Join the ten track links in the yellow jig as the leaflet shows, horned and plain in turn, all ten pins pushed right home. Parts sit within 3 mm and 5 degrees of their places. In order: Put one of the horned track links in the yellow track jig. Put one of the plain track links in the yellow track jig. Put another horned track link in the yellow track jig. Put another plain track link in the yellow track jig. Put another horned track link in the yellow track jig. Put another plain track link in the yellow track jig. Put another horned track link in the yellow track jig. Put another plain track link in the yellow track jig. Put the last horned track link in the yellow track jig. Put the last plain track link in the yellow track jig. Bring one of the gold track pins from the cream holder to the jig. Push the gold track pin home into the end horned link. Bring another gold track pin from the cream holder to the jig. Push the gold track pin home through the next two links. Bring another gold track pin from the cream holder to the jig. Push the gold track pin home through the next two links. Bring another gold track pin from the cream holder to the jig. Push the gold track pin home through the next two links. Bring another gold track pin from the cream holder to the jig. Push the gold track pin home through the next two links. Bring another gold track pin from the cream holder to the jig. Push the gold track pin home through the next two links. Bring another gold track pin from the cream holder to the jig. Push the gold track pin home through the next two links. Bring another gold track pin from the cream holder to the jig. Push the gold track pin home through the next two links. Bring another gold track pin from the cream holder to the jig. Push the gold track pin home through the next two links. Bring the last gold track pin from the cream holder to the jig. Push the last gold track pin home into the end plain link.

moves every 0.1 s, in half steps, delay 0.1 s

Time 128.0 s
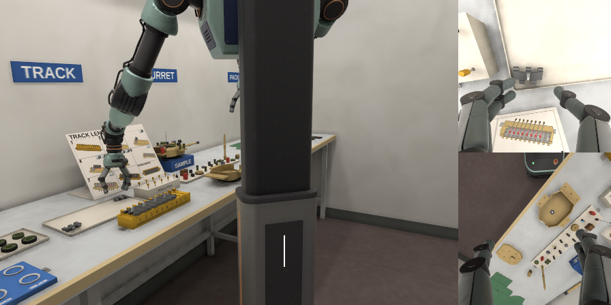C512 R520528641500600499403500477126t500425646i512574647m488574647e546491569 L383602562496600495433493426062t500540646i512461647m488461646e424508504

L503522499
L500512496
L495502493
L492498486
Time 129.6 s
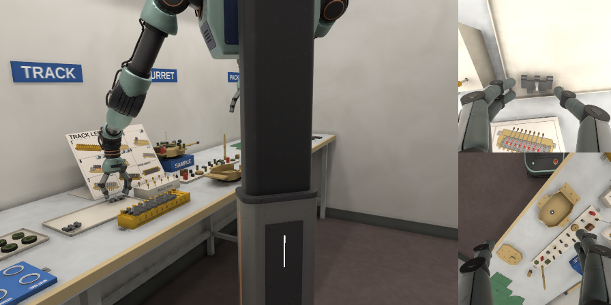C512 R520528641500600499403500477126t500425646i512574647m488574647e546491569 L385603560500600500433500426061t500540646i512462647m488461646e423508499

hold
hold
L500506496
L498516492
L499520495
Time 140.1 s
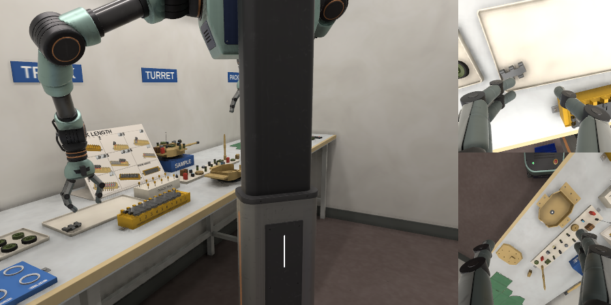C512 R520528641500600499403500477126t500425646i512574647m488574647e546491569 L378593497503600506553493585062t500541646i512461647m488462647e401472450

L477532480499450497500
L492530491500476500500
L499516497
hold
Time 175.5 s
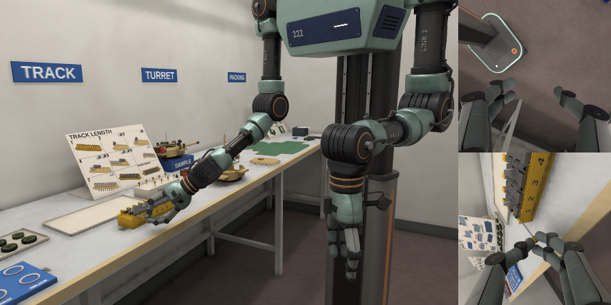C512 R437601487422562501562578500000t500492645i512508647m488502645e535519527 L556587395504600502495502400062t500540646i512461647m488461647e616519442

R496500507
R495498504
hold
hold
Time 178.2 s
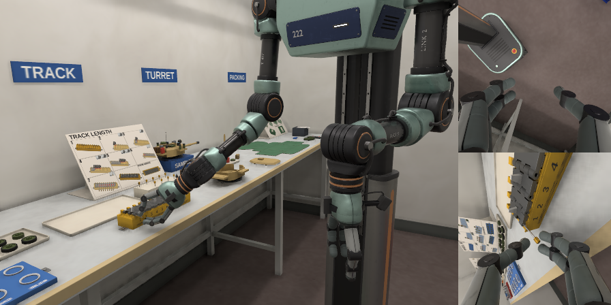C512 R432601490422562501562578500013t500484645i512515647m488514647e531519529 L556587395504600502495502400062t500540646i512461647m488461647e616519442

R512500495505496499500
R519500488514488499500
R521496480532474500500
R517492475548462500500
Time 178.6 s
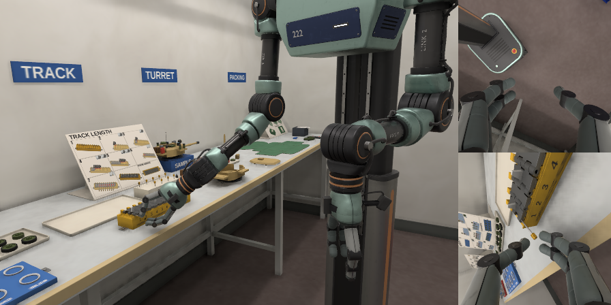C512 R435601488422563501562577515014t500484645i512515647m488515647e533519527 L556587395504600502495502400062t500540646i512461647m488461647e616519442

R509494480555456501500
R501496487551458499500
R500498496535474499500
R501498498513490501500
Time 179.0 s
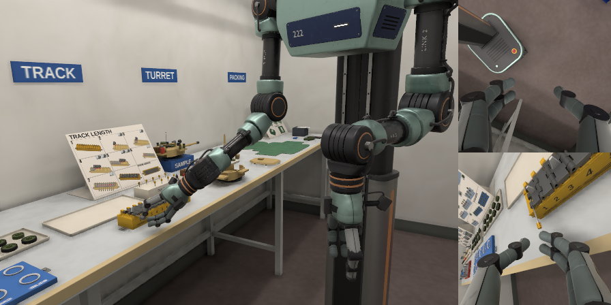C512 R436600485422562501553565555014t500484645i512515647m488515647e533519525 L556587395504600502495502400062t500540646i512461647m488461647e616519442

R502500501
hold
hold
hold
R496500502
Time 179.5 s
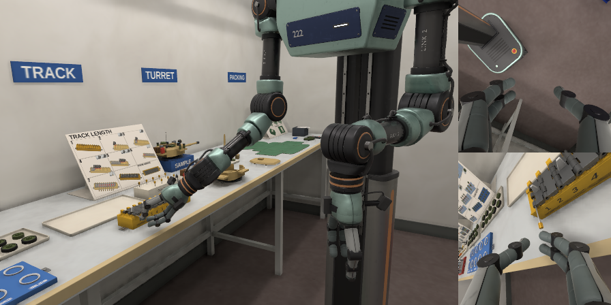C512 R436600485422562501552564556014t500484645i512515647m488515647e533519525 L556587395504600502495502400062t500540646i512461647m488461647e616519442

R493500505498500499500
R490500506
R492498507
R494496506
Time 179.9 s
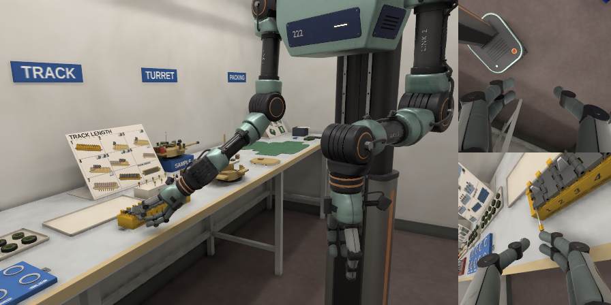C512 R434600485422563501552564556014t500484645i512515647m488515647e532519525 L556587395504600502495502400062t500540646i512461647m488461647e616519442

R493494508
R496496507
R493496508
R491496508i500499500
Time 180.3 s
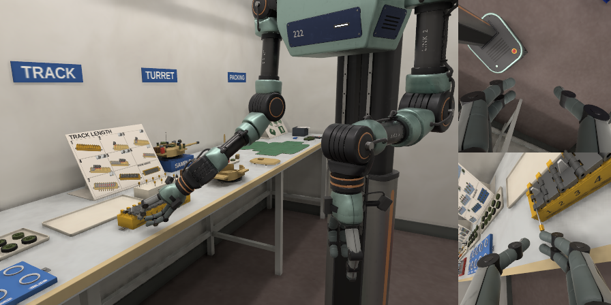C512 R434600486422563500553564555014t500484645i512515647m488515647e532519526 L556587395504600502495502400062t500540646i512461647m488461647e616519442

R490496510
R494496506
R501496503
R503496502
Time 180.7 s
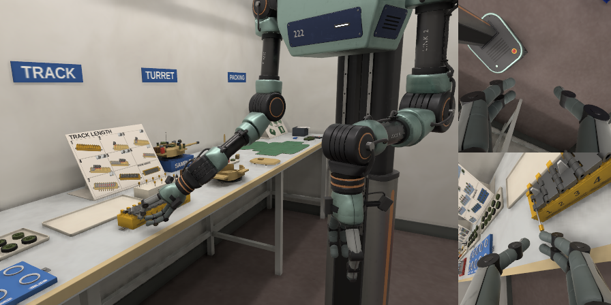C512 R434600486422563501553564556014t500484645i512515647m488515647e532519526 L556587395504600502495502400062t500540646i512461647m488461647e616519442

R505498503
R504498500
hold
hold
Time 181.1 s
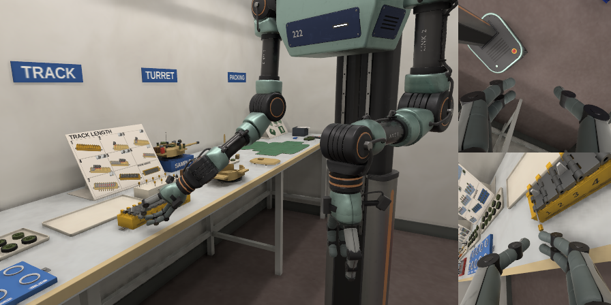C512 R434600486422563501552564556014t500484645i512514647m488515647e533519526 L556587395504600502495502400062t500540646i512461647m488461647e616519442

hold
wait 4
R499496502
R494496506
R489496507
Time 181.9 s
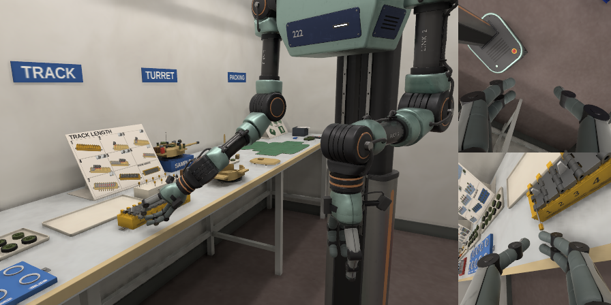C512 R434600486422563500552565556014t500484645i512514647m488515647e533519527 L556587395504600502495502400062t500540646i512461647m488461647e616519442

R485496510
R483498513i500501500
R479498516
R473496519
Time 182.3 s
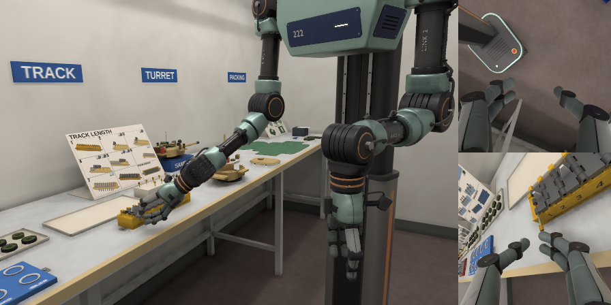C512 R432599487422563500553565555014t500484645i512514646m488515647e531519527 L556587395503600502495502400062t500540646i512461647m488461647e616519442

R467496521
R470500520i500501501
R474498517
R479496516
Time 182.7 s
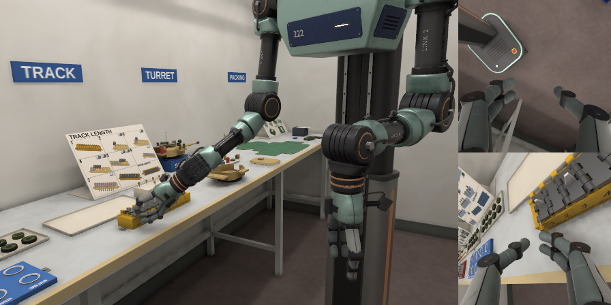C512 R428599490422563500553565555014t500484645i512515646m488515647e527519528 L556587395504600502495502400062t500540646i512461647m488461647e616519442

Ri500501502
hold
R487498511
hold
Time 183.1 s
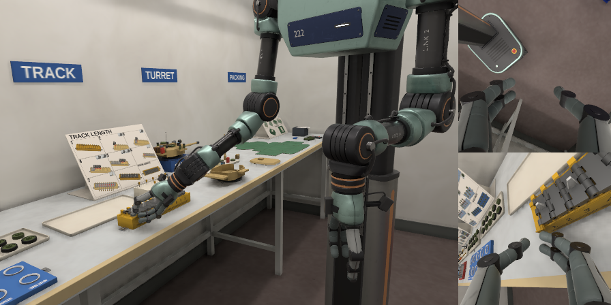C512 R427599490423563500553565555014t500484645i512515646m488515647e527519528 L556587395503600502495502400062t500540646i512461647m488461647e616519442

R489498512
R501494503
R514484496
R513450501497504501500
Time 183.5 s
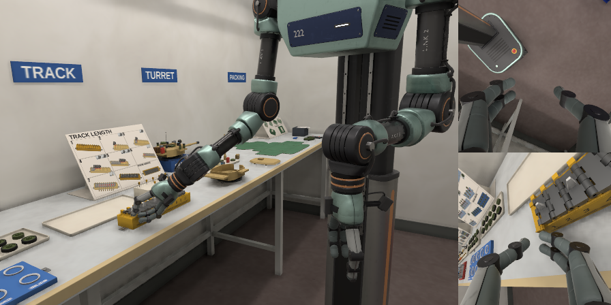C512 R428598490422563501553564555014t500484645i512516647m488515647e529519529 L556587395504600502495502400062t500540646i512461647m488461647e616519442

R512418511488514500500
R505418535470534499500i500499499
R503444555454552499500
R499470566446560501500
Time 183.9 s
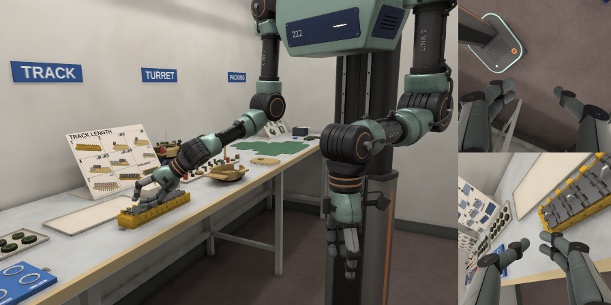C512 R429585494423564505561571536014t500484645i512515647m488515647e534519537 L556587395504600502495502400062t500540646i512461647m488461647e616519442

R496488567447562504500
R497496570446564506500
R498496568445566508500
R500494569447566509500
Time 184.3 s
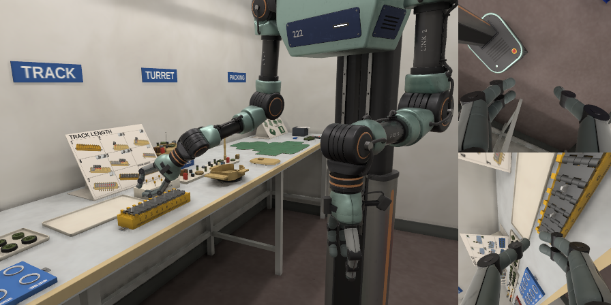C512 R428582510426565515560575471014t500484645i512515647m488515647e533518545 L555587395504600502495502400062t500540646i512461647m488461647e616519442

R501494567447566511500
R499496566448566514500
R497498565450566515500
R498496568451566518500
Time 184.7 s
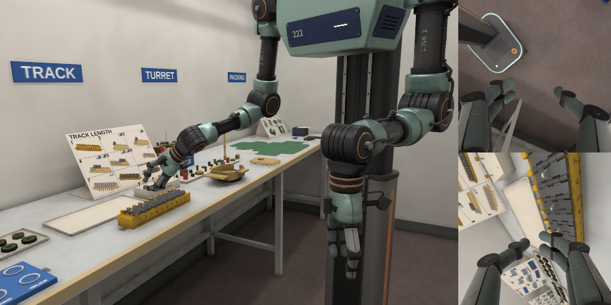C512 R428582524429566525528559424014t500484645i512515647m488515647e530516553 L556587395504600502495502400062t500540646i512461647m488461647e616519442

R498496568452566519500
R498496568451566520500
R499496566452566523500
R502496565453566526500
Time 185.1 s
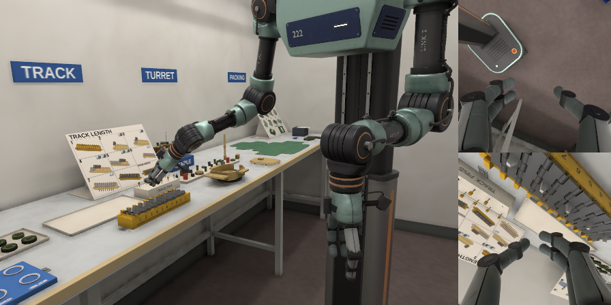C512 R427581539434566535479529406014t500484645i512515647m488515647e527513560 L556587395504600502495502400062t500540646i512461647m488461647e616519442

R500496564455566527500
R499496566456564528500
R499496566457564531500
R499496566459564532500
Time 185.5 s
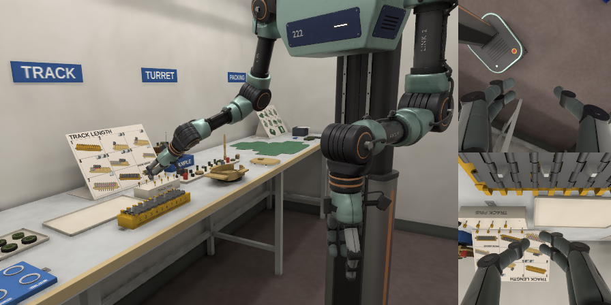C512 R427581553439566544436491424014t500484645i512515647m488515647e524509566 L556587395504600502495502400062t500540646i512461647m488461647e616519442

R497496565459564534500
R498496568461566535500
R498502568463564536500
R492520562468556535500
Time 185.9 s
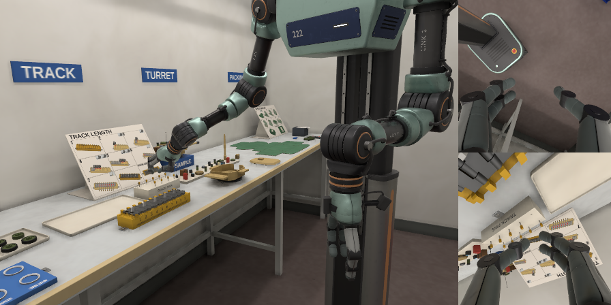C512 R426581565444565552417460461014t500484645i512515647m488515647e520506571 L556587395504600502495502400062t500540646i512461647m488461647e616519442

R487538555475544527500
R486552540486524517500
R486556524494508506500
R490548513
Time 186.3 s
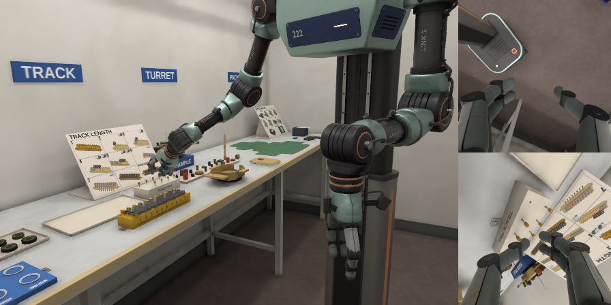C512 R423591576448564557419442490014t500484645i512515647m488515647e515508565 L556587395504600502495502400062t500540646i512461647m488461647e616519442

R495532504
R502516501
hold
hold
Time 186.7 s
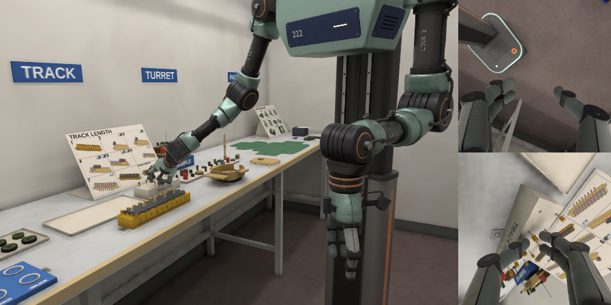C512 R422596577448564557419443490014t500484645i512515647m488515647e513509561 L556587395504600502495502400062t500540646i512461647m488461647e616519442

hold
hold
hold
hold
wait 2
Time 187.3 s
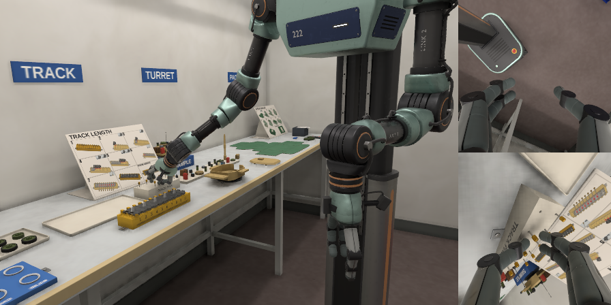C512 R422596577448564556419443489014t500484645i512515647m488515647e513509561 L556587395504600502495502400062t500540646i512461647m488461647e616519442

hold
R501498498t500505500i500495500m500495500
R501500498
Rt500505500i500495500m500495500
Rt500505500i500494500m500495500
Rt500505500i500495500m500495500
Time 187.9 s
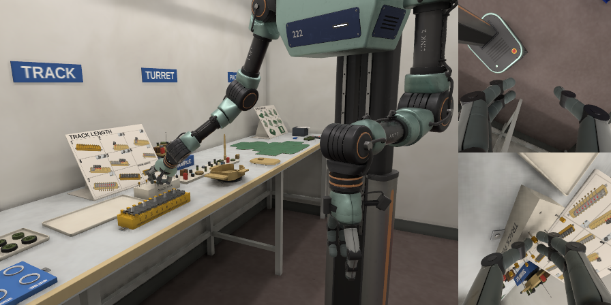C512 R422596577448564557419443489003t500489646i512510647m488509647e513509560 L555587395504600502495502400062t500540646i512461647m488461647e616519442

R502494501t500505500i500494500m500495500
R502472501t500502498i500497498m500499499
R502446501t500505497i500495497m500498498
R502420501t500508495i500493495m500496497
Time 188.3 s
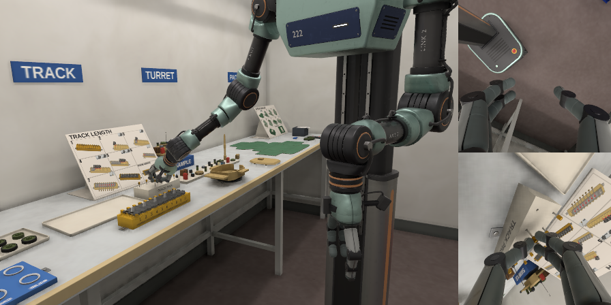C512 R422591577448564556419443489000t500491645i512509647m488506646e514508565 L555587395504600502495502400062t500540646i512461647m488461647e616519442

R504406498503496499500
R509414475511480488500t500507497i500492497
R517438450521462475500
R519468430528446468500
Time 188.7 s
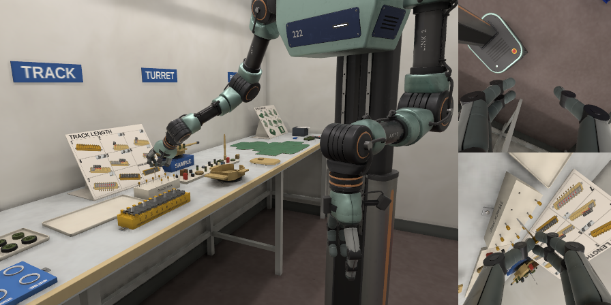C512 R423575572445564554417451474000t500492644i512509647m488503644e516501576 L556587396504600502495502400062t500540646i512461647m488461647e616519442

R522494422533438466500
R524508419536434465500
R523510421537434468500
R522510418540432470500
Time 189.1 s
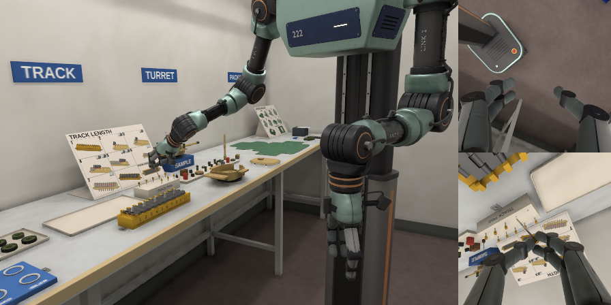C512 R427575555439567543431483429000t500492644i512509647m488503644e523505572 L556587395504600502495502400062t500540646i512461647m488461647e616519442

R523508421541434473500
R523508421540432475500
R522508422541432477500
R522510422541432480500
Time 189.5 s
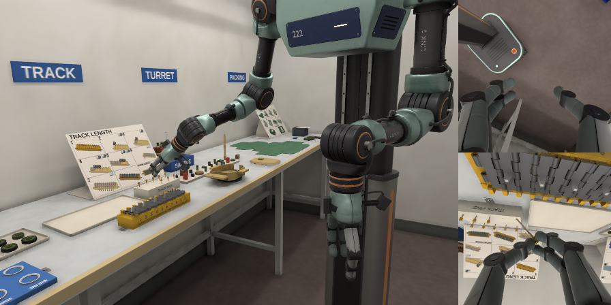C512 R431578538434568532473518405000t500492644i512509647m488503644e530511565 L556587395504600502495502400062t500540646i512461647m488461647e616519442

R523510421543432481500
R524510419547432483500
R524510419547432486500
R522510422545432489500
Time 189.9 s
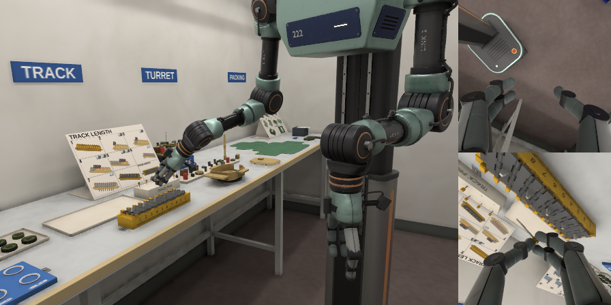C512 R436581519429568519528551418000t500492644i512509647m488503644e537515555 L556587395504600502495502400062t500540646i512461647m488461647e616519442

R522510422546430492500
R522510422548432493500
R523510421549432496500
R521518420549432498500
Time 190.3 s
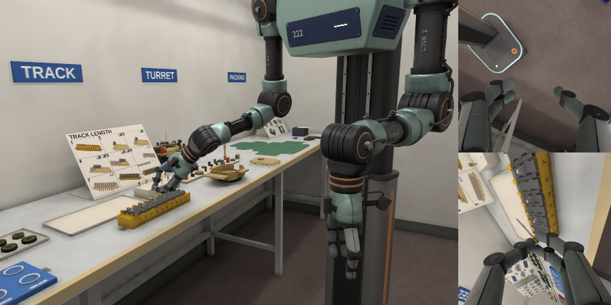C512 R440583502426567506561570462000t500492644i512509647m488503644e543518545 L556587395504600502495502400062t500540646i512461647m488461647e616519442

R520534426548436500500
R514552448534454501500
R507564472520472502500
R502564489509486501500
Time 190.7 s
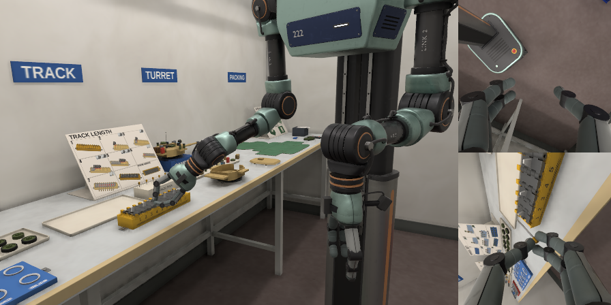C512 R442593492425566500566575496000t500492644i512509647m488503644e543519536 L556587395504600502495502400062t500540646i512461647m488461647e616519442

R500552500t500505498i500491496
R501528503
hold
R502498501
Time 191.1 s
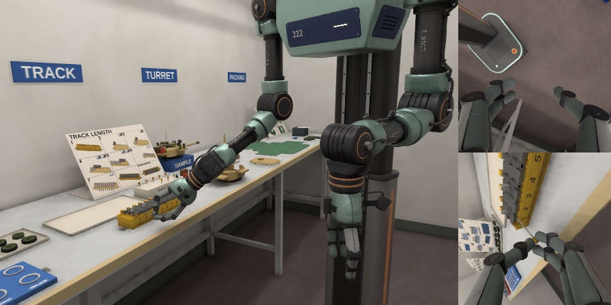C512 R442600492425566499566575498000t500492645i512508647m488503644e540519533 L556587395504600502495502400062t500540646i512461647m488461647e616519442

hold
hold
hold
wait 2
R501498503
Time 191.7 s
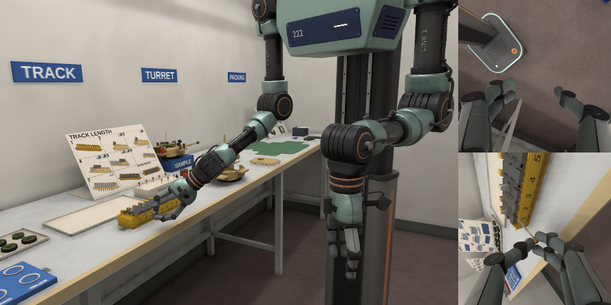C512 R442600492425566499566575498000t500492645i512508647m488503644e540519533 L556587395504600502495502400062t500540646i512461647m488461647e616519442

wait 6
R501500503500502500500
R500500504499504502500
R495500504499504502500
R494500506
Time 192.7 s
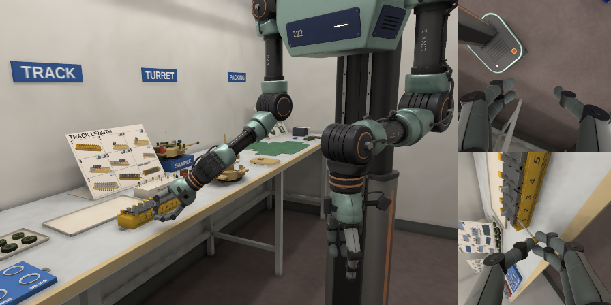C512 R441601492425566500566575497000t500492645i512508647m488503644e539519533 L556587395504600502495502400062t500540646i512461647m488461647e616519442

R493498508502502501500
R494498506
R495498504500500500500
R497498505
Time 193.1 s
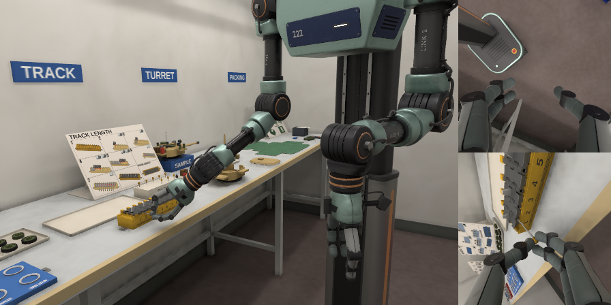C512 R440601493425566501566575497000t500492645i512508647m488503644e538519533 L556587395504600502495502400062t500540646i512461647m488461647e616519442

hold
hold
hold
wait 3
R493498505
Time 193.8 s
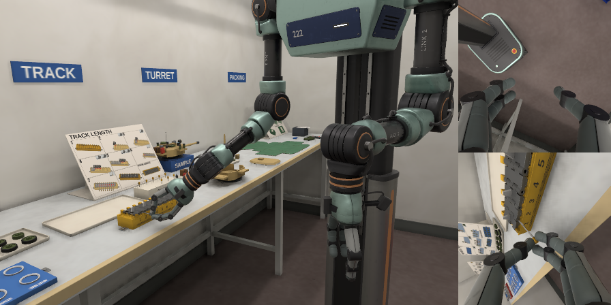C512 R439601494425566501566575497000t500492645i512508647m488503644e537519534 L556587395504600502495502400062t500540646i512461647m488461647e616519442

R485498510
R481498512
R485498510
R491498508
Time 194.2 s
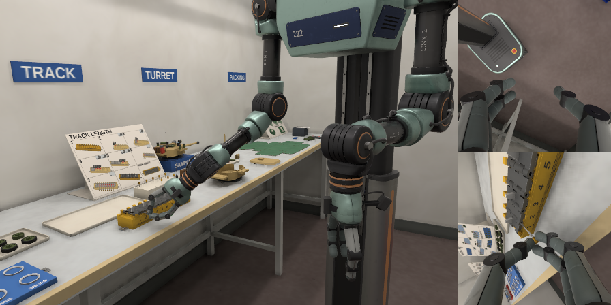C512 R435601496425566501566575497000t500492645i512508647m488503644e535519534 L556587395504600502495502400062t500540646i512461647m488461647e616519442

R497498505
hold
hold
Rt500503499i500495498m500499500
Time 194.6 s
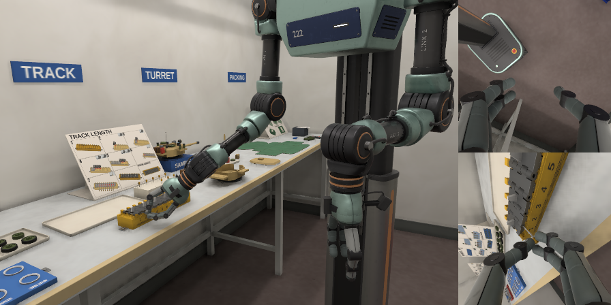C512 R435600496425566501566575497000t500492645i512508646m488503644e534519535 L556587395504600502495502400062t500540646i512461647m488461647e616519442

Rt500501500i500499500m500499500
Rt500498500i500502500m500502500
Rt500497500i500503500m500503500
Rt500496500i500503500m500505500
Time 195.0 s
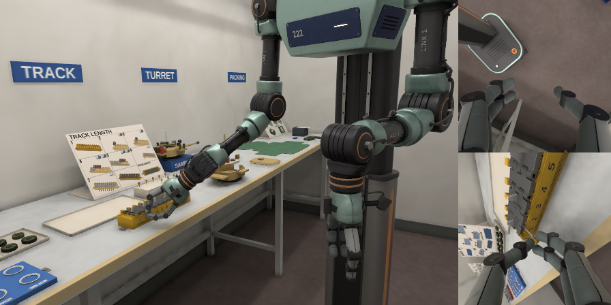C512 R435601496425566501566575497000t500491645i512511647m488504644e534519535 L556587395504600502495502400062t500540646i512461647m488461647e616519442

Rt500494500i500505500m500507501
Rm500508501
Ri500502500m500507502
hold
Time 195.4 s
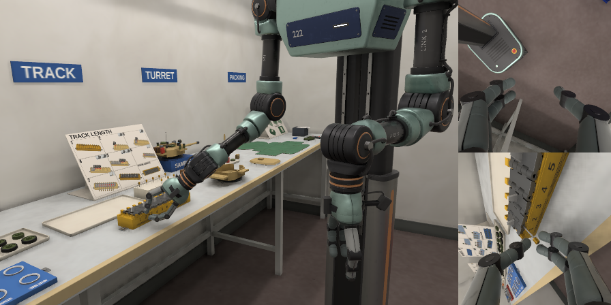C512 R435600496425566501566575497011t500485645i512515647m488512645e534519535 L556587395504600502495502400062t500540646i512461647m488461647e616519442

Rm500503501
R506500497503498499500t500499501
R517500491509492501500
R521498484522480501500
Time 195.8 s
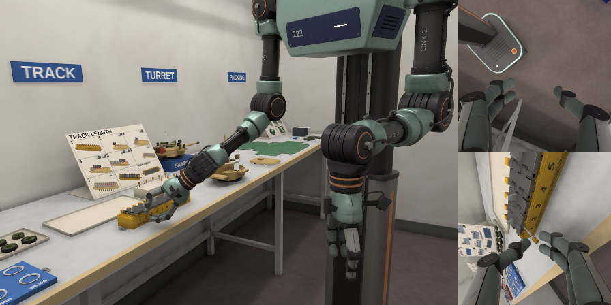C512 R437601495425566501566575503014t500484646i512515647m488515646e535519534 L556587395504600502495502400062t500540646i512461647m488461647e616519442

R518494476539466500500
R511492476551458499500
R506494482554454499500
R501498491542462499500
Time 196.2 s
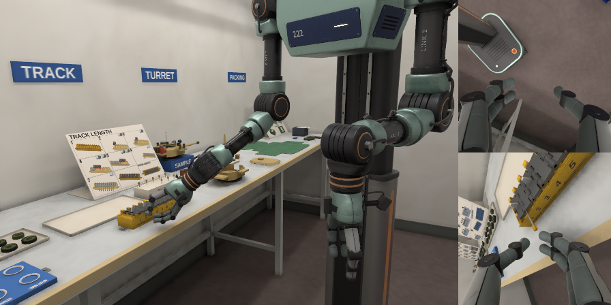C512 R439600491425566501560568542014t500484646i512515647m488515646e537519531 L556587395504600502495502400062t500540646i512461647m488461647e616519442

R500498496
R502498501504496500500
hold
hold
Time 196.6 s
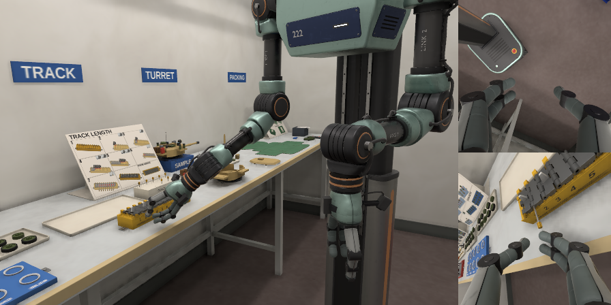C512 R439600490425566501556563553014t500484646i512515647m488515646e537519531 L556587395504600502495502400062t500540646i512461647m488461647e616519442

hold
R496496502
R493496505
R491496508
R490496510502498501500
